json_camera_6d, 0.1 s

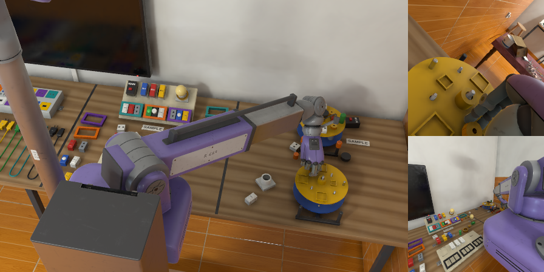R 381 118 1568, 1 69 73, 0 73 -69, 16, tips 15 31 122, 24 61 122, 6 64 122, -8 28 65, -16 30 56. Base. Camera 1312, 0 -69 -72
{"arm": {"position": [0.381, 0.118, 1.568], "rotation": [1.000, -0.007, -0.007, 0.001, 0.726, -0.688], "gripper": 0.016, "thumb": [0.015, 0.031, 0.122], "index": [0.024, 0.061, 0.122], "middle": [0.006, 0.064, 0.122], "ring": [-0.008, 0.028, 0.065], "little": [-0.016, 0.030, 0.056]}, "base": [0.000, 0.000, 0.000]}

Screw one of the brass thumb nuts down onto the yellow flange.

{"arm": {"position": [0.380, 0.118, 1.567], "rotation": [0.837, 0.393, -0.382, -0.548, 0.605, -0.578], "gripper": 0.001, "thumb": [0.015, 0.042, 0.118], "index": [0.022, 0.054, 0.121], "middle": [0.006, 0.057, 0.120], "ring": [-0.008, 0.029, 0.063], "little": [-0.016, 0.030, 0.058]}, "base": [0.000, 0.000, 0.000]}
